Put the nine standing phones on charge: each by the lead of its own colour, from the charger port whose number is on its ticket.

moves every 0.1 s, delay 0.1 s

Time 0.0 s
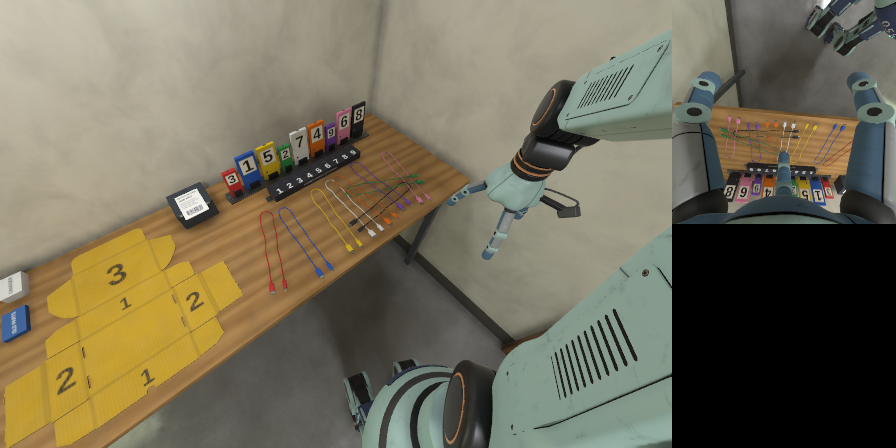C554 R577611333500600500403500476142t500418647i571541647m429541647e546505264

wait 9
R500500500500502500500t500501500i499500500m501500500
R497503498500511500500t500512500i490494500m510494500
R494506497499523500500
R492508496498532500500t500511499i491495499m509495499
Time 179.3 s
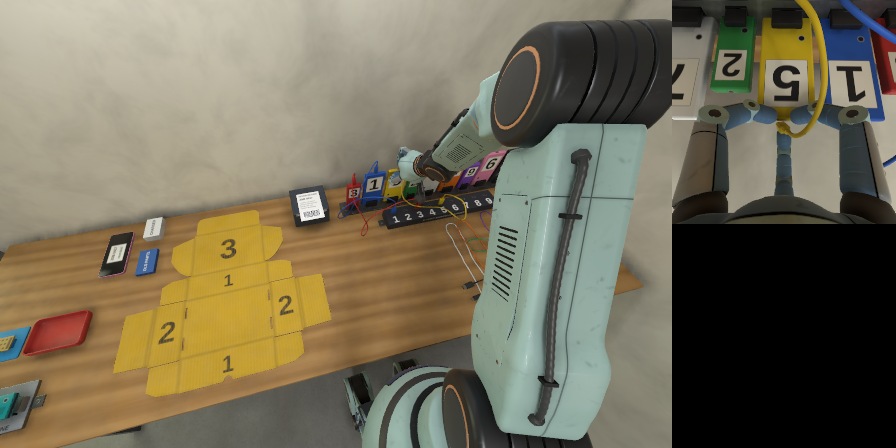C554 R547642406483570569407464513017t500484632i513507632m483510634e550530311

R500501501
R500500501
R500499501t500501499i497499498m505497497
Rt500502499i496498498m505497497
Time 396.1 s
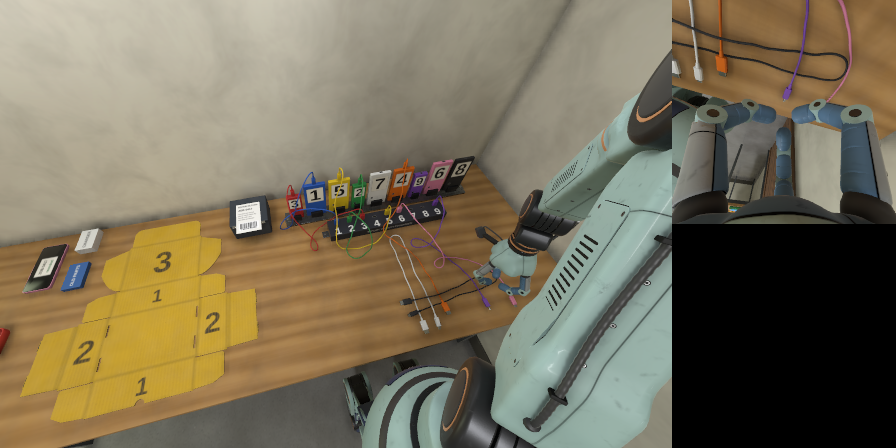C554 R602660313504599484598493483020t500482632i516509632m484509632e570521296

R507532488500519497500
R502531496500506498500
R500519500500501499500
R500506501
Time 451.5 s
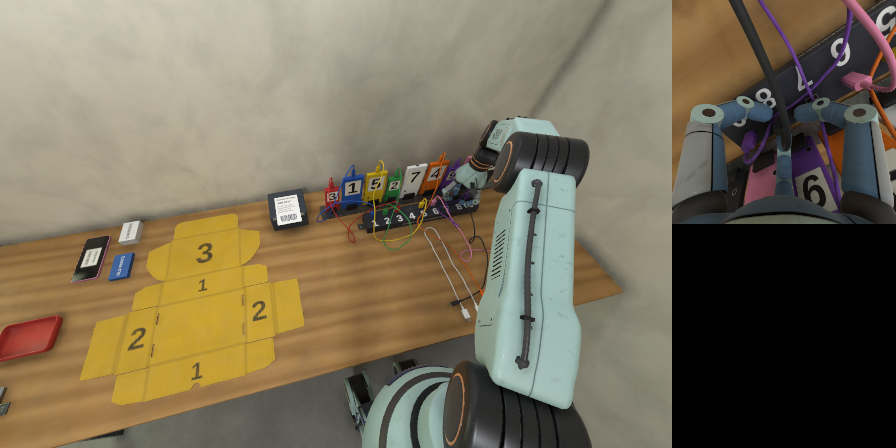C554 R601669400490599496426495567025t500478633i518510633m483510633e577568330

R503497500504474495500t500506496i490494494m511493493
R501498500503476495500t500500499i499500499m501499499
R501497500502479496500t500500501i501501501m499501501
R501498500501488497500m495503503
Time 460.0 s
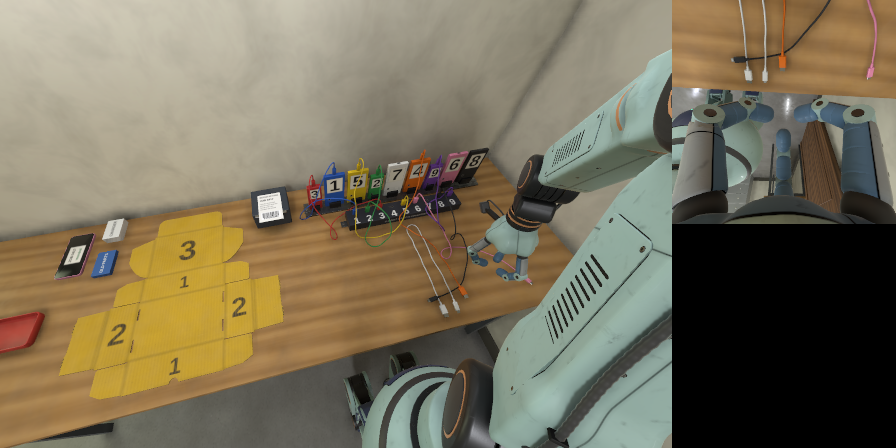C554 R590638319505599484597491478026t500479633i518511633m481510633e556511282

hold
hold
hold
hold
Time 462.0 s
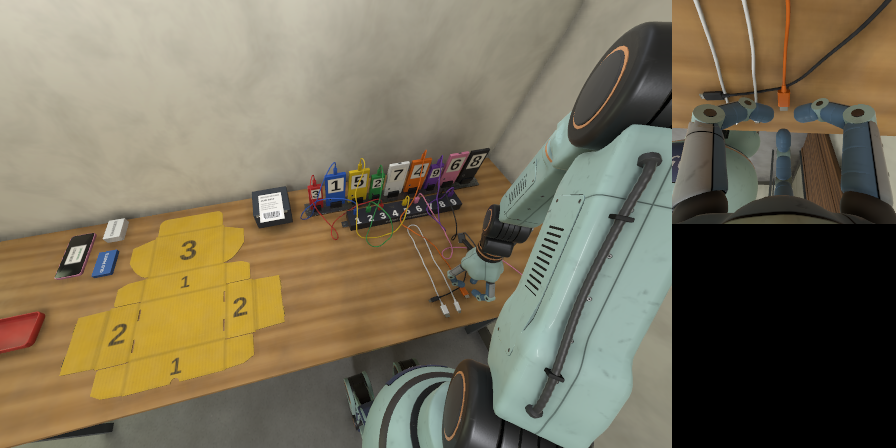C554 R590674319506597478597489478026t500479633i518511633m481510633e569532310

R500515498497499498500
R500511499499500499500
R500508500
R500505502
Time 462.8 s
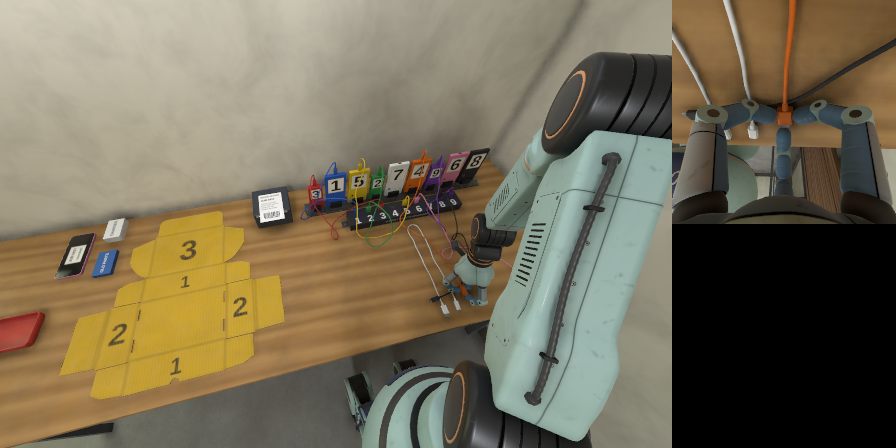C554 R590680319506598480597489478020t500482631i515509632m484509632e571536313

Rt500503499m506497497
hold
R501501501500500499500m505498498
hold
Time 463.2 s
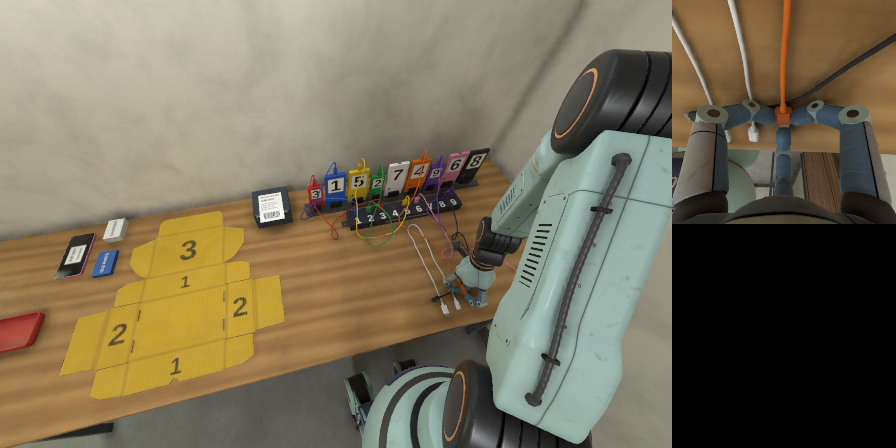C554 R590680319505599483597492478016t500483631i513508631m486508631e571535313

hold
Rt500503499i496497498
hold
Rt500501500i499499499m498501501
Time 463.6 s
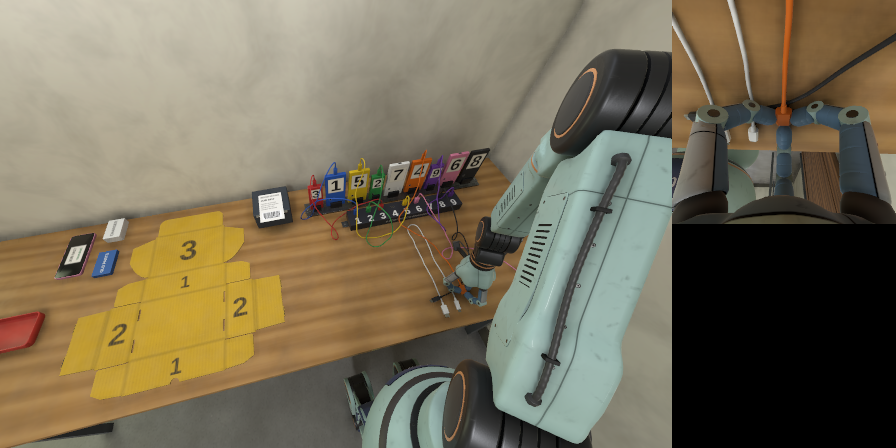C554 R590680319505598483597491478013t500483631i513508631m489506629e571535313

Rt500496501i504501501m494503503
R500499501t500493501i508503501m491505503
R500497501t500493502m491505503
R500492500t500494502i506503501m493504502
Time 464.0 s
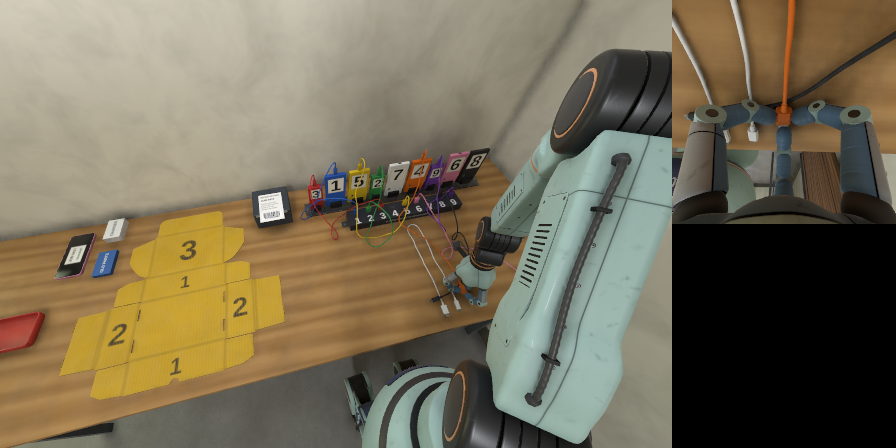C554 R590680319505598483597491478026t500478632i518511632m482510632e571535312

R500485500t500499502i500500501m499500501
R500479500t500502500
R500477500i498499500m502499500
R500485500t500502499
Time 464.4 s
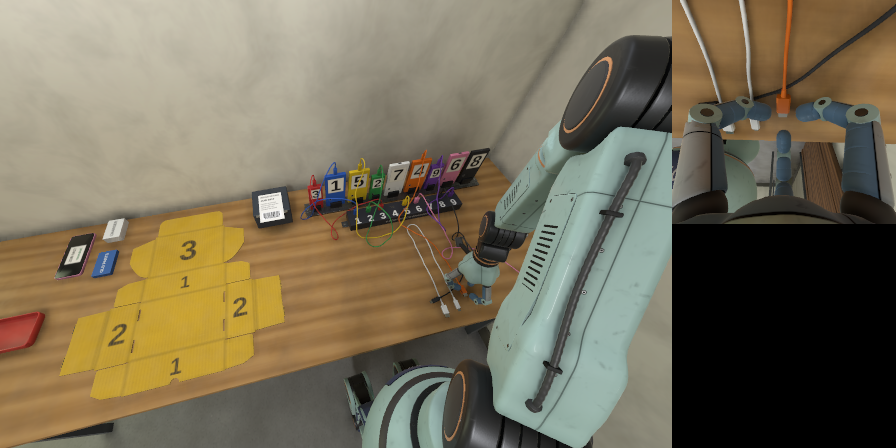C554 R590673319505599484597491478028t500477633i519511633m480511633e568529307

hold
hold
R500500500
hold
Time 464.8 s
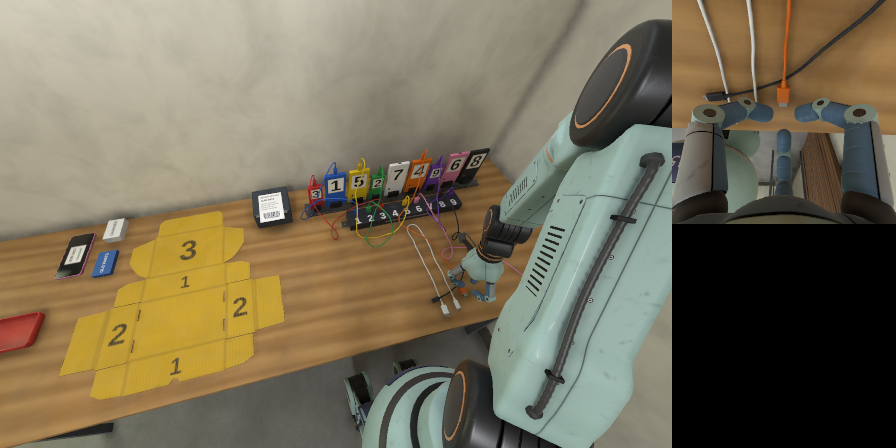C554 R590670319505598483597491478027t500478633i519511633m481511633e568528306

hold
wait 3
R500510498496500499500
R501520496493500498500
R501520497494500498500
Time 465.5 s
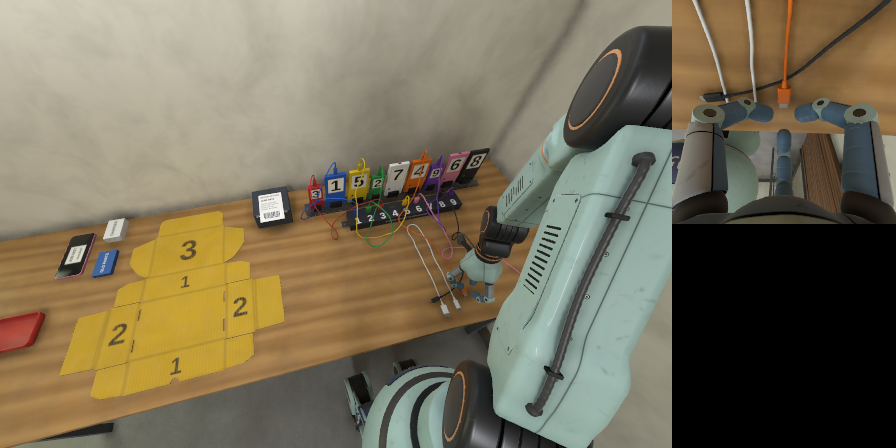C554 R590674318507597478597489478027t500478633i519511633m481511633e569532310

R500515499497500499500
R500511500
R500509501
R499505502
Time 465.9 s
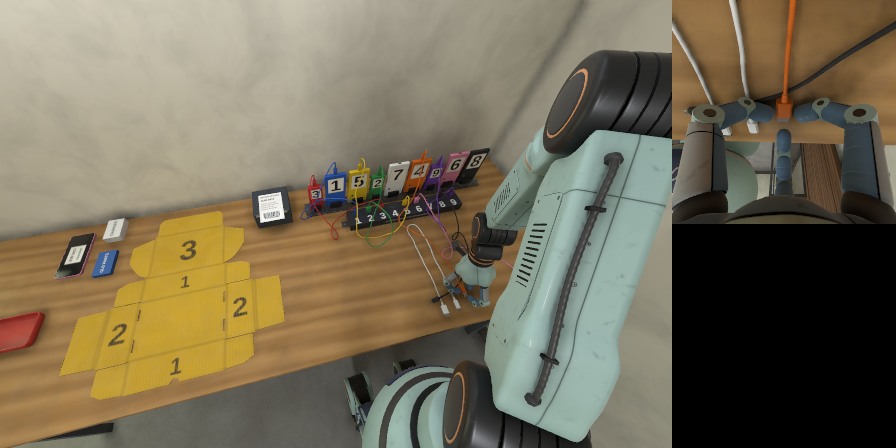C554 R590680318507597475597487479026t500479632i518511632m481511633e570536314

R499502503501500500500t500504500i496497500m505497500
R500503503505500501500i496497500
R500503502508500502500t500503501
R501503501506500501500t500501500i499499499m502499498
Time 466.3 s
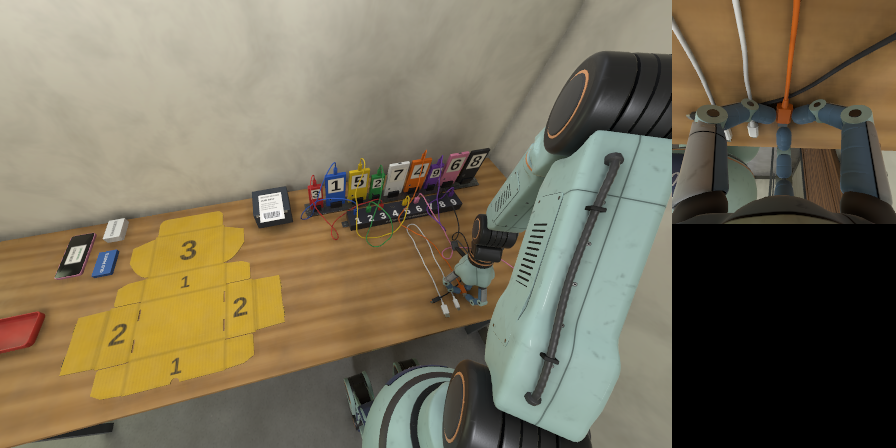C554 R589680319505598482597491478018t500482632i515509632m485508633e571536313

Rt500503499i496497498m504497497
Rt500504498i495497497m505497496
Rm505497497
hold
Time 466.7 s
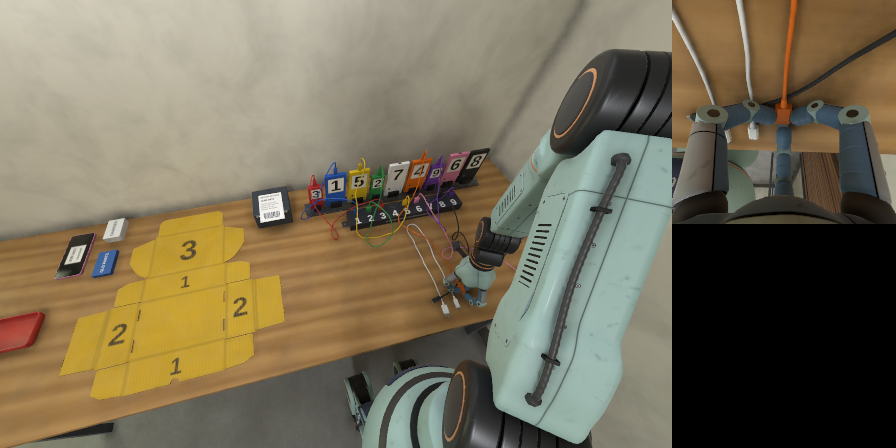C554 R589680319505599484597491478016t500483631i513508631m486508632e571535313

hold
R502500496
R503500492
R503500491
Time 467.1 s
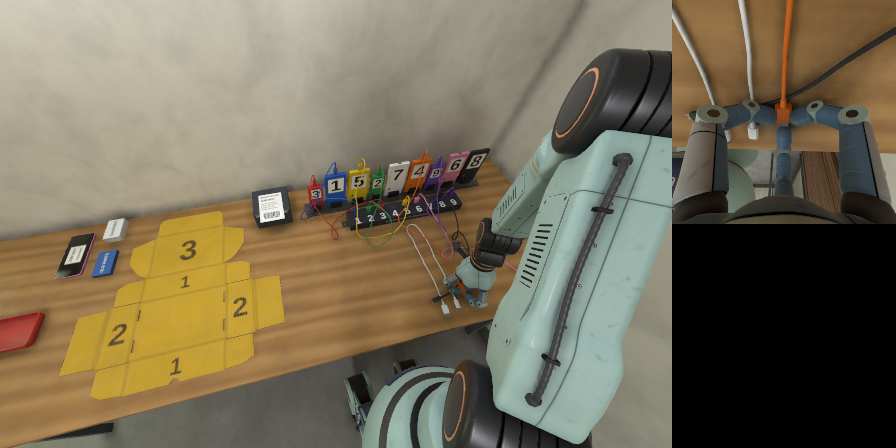C554 R590680317505599484597491478015t500483631i513508631m487508632e572535312

R502499493
Rt500501500i499499499m502499499
R500498499t500496501i504502501m497502500
R500494500t500494501i507504501m493504501
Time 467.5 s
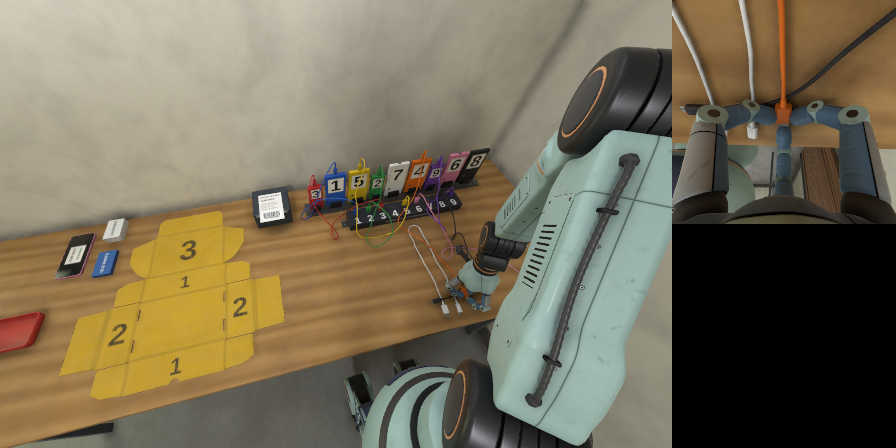C554 R590680316505599484597491478017t500482632i514509631m487508632e572534311

R499491501t500496501i505502501m495503501
R498487504
R496484507
R497489505t500501500
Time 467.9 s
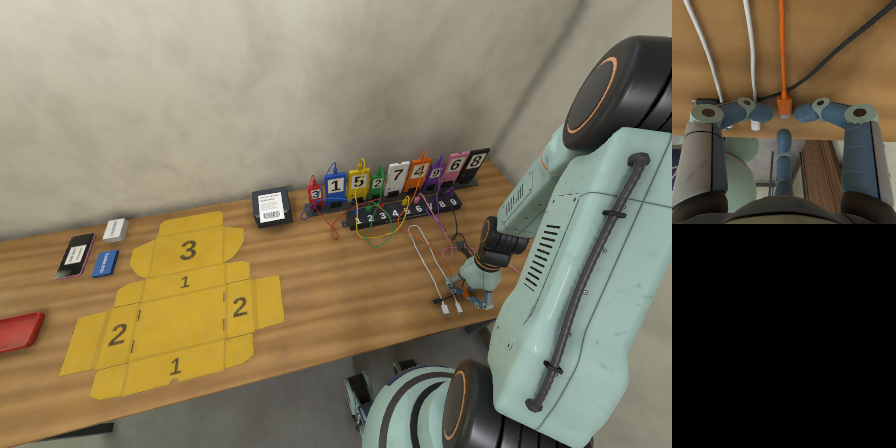C554 R589674318506599484597491478027t500478633i519511632m482511632e569530308

hold
hold
hold
hold
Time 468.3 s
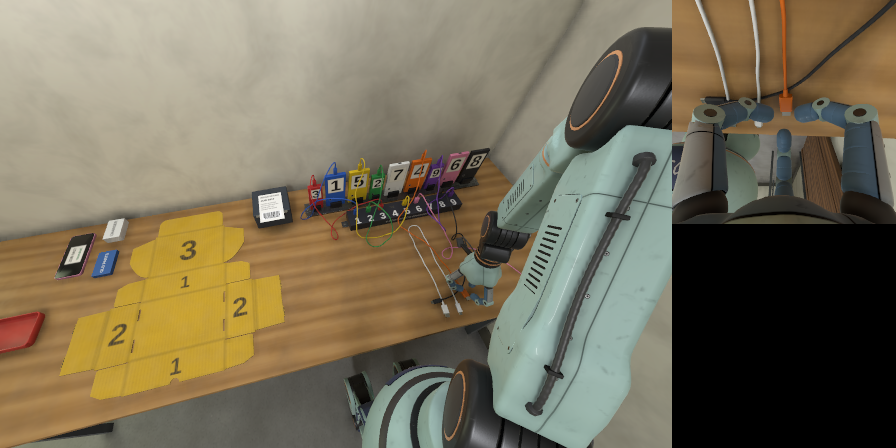C554 R589673318505598484597491478026t500479633i519511632m482511632e569530308

R501505499493499499500
R502509499487498497500
R502511500487498496500
R502511499489498495500
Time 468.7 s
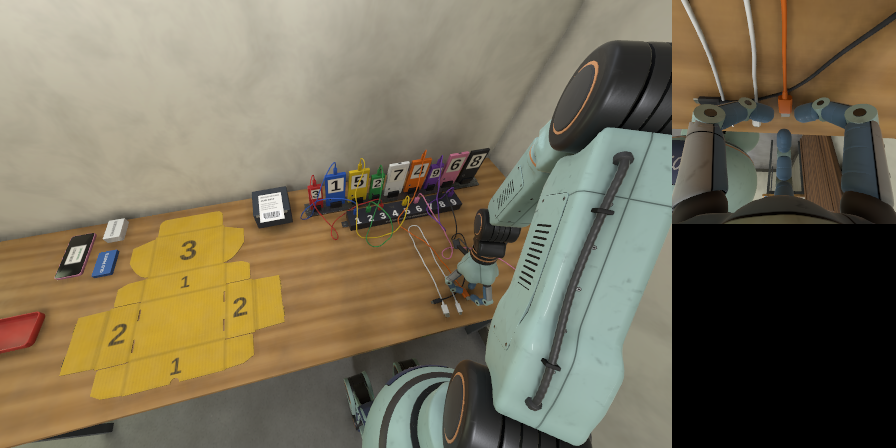C554 R590676317509595470597485482026t500479633i519511632m482511632e569535313

R501510498493498497500
R500509499t500505500i496498500m504497500
R499506501
Ri496498500
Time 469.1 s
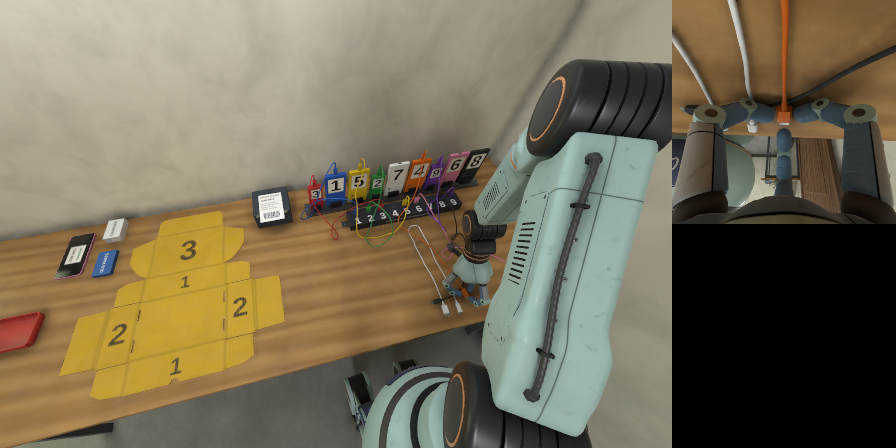C554 R590679317512593465597482485019t500482632i515509632m485509633e568539317

R501503501t500501499i498499499m502499498
Rt500503498i496497497m505498497
Ri495497497m505497497
Ri496497498m504498498
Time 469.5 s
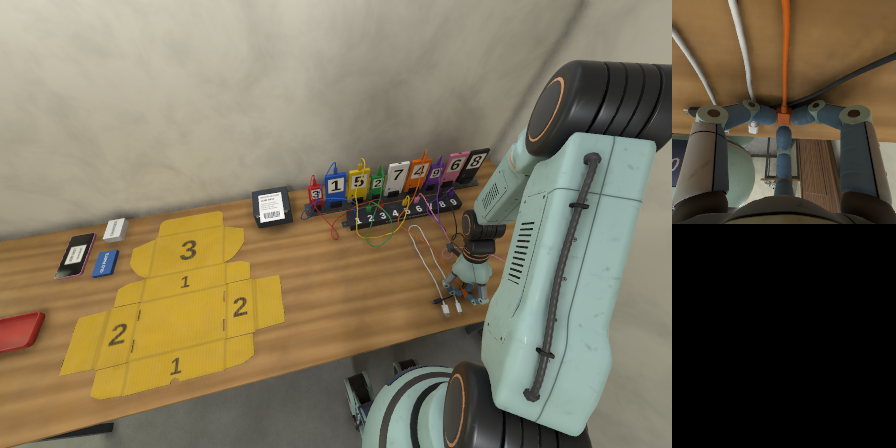C554 R590680317512593465597482485014t500483631i513509631m488507630e568539317

Rt500503499
hold
R501501501t500504499
R501494501
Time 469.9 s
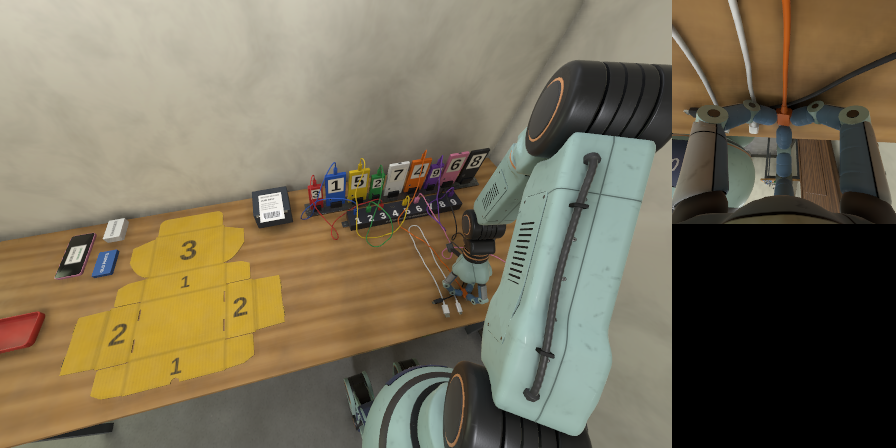C554 R590679317512593465597482485014t500483631i513509631m488507630e568539317

R501485500
R500476499t500503499m502499499
R499467501t500502499i498497499m501499500
R498456503500497501500
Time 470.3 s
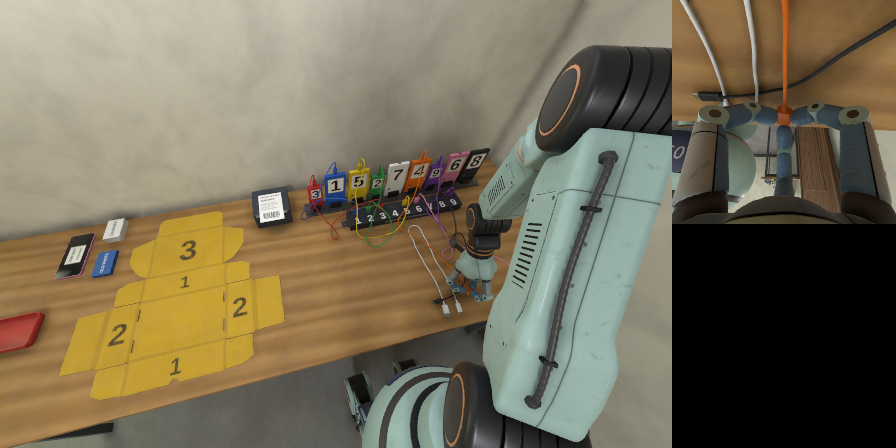C554 R590670317512593465597481484014t500484632i513509632m489507631e566532311

R497450507501493503500
R493456516505485508500t500503499i497497498
R489468525508476513500
R487479531510470514500
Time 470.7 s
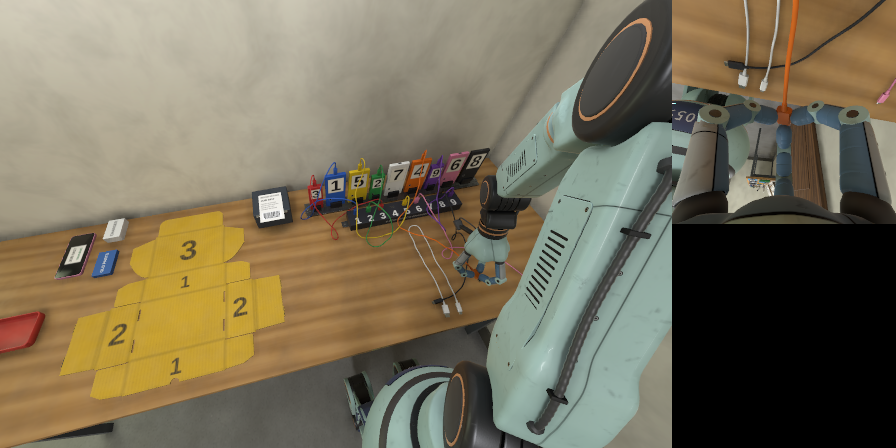C554 R586650326508597476599495511014t500484632i513509632m489507631e560520298

R486487533511467513500t500502499i498498499
R485491533512466511500t500501499i499498499m499500500
R485491533512466509500
R485491532512465507500i500499500m499501501
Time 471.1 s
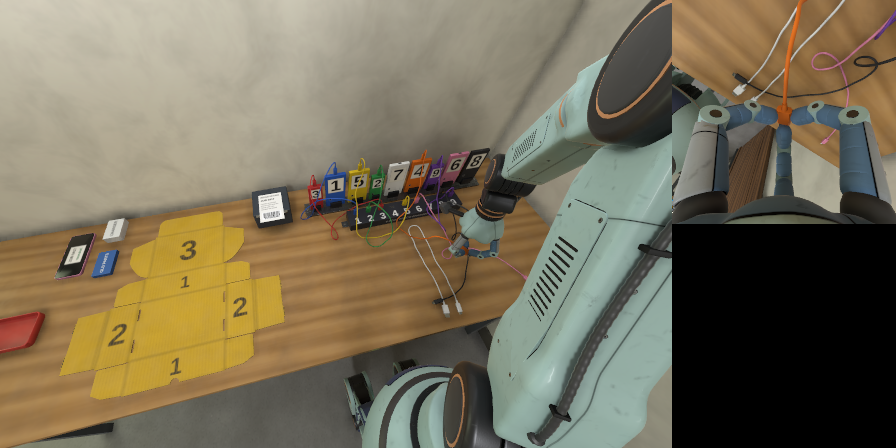C554 R580646340500600495581503558014t500484632i513509632m488507631e557517294

R486492532513465506500m499501501
R486492533513465504500t500501500
R486491533514465502500
R485491532514465500500
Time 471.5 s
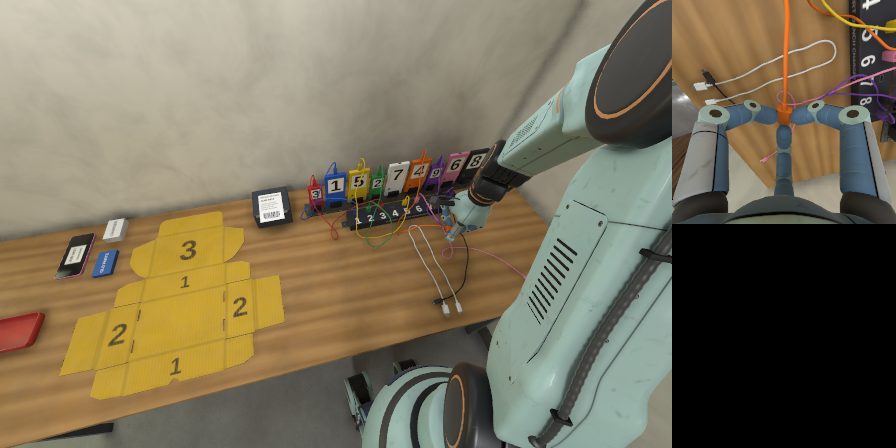C554 R573642355494599513541491591015t500484633i514509632m487507632e556516293

R485491532514465498500t500500499
R485492532514465496500
R485492532514466495500
R485491533515466493500t500501500i499499499
